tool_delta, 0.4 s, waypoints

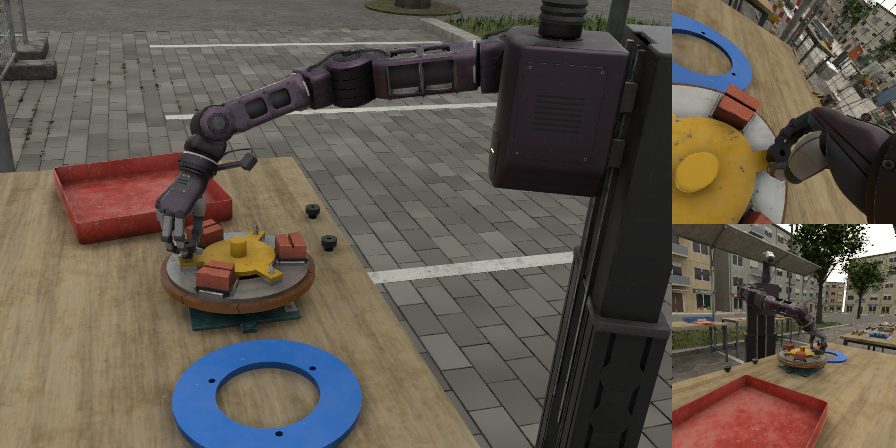R -224 538 1053, 1 100 0, -47 0 -88, 24, tips 13 20 105, 20 56 106, 5 57 105, -8 34 54, -18 33 49. Base. Camera 651, 2 42 91, 100 -4 0

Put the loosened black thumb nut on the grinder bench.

R500501494500500483484t501519495i498488497m500491497r500500498l501500498 B500500500
